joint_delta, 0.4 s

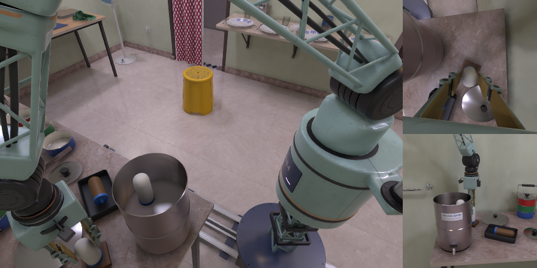R joints -17 54 99 1 27 62, 797 241 121, 0 1 -100, 71 70 0, 56. Torso joints 267. Camera 457 473 799, -1 -72 -69, -100 1 0

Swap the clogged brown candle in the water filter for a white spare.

R500499501501498499481
